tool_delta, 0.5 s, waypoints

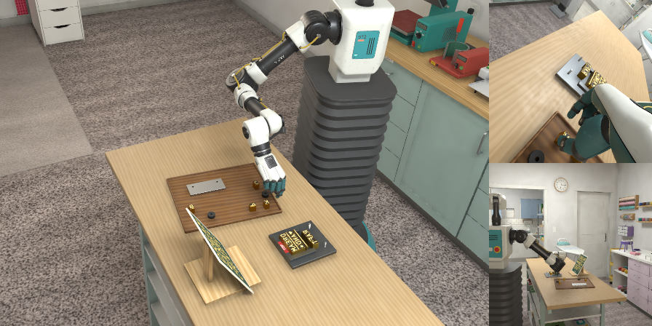R 146 1134 1317, 0 100 0, 58 0 -82, 17, tips 15 25 124, 15 70 125, 6 44 74, -10 40 66, -21 39 59. Base. Camera 1204, 3 61 79, 100 -4 0

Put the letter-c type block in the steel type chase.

R502493497499500500499t500500500i500499500m500500500r500500500l500500500 B446482435
